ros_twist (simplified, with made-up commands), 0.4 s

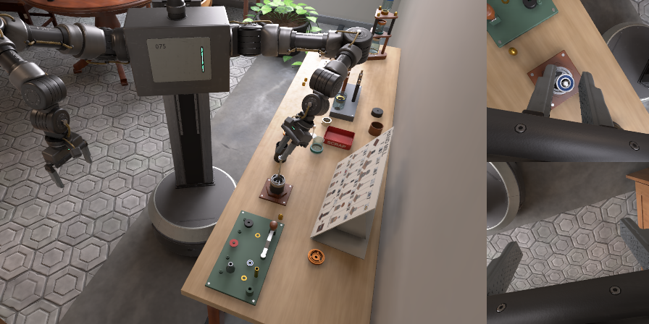R 458 -358 961, 0 0 -100, 83 -56 0, 110. L 422 329 936, 14 -48 -86, -96 -28 0, 27. Base. Camera 1272 42 1764, -70 12 -70, 14 99 3

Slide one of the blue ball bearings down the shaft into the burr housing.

right_twist: {linear: {x: 0.000, y: 0.000, z: 0.000}, angular: {x: 0.00, y: 0.00, z: 0.00}}
right_gripper: {position: 0.110}
left_twist: {linear: {x: 0.000, y: 0.000, z: 0.001}, angular: {x: 0.00, y: 0.00, z: 0.00}}
left_gripper: {position: 0.012}
cmd_vel: {linear: {x: 0.000, y: 0.000}, angular: {z: 0.000}}
